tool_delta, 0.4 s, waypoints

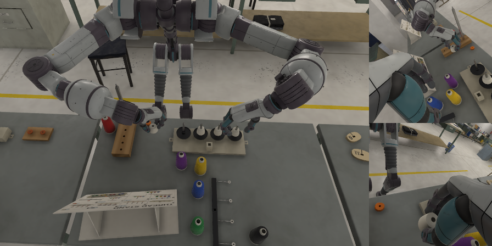R -148 927 640, -2 100 1, 80 1 60, 30, tips 22 31 153, 33 82 154, 8 82 154. L 203 724 490, 0 100 -1, 100 0 3, 46, tips 21 -25 153, 34 -91 155, 9 -92 154. Base. Camera 1850, 0 81 58, 100 0 0

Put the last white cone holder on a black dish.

R463594482499500513486t500508499i499496499m500495498 L499500500499500501500t500500500m500500500 B501500500
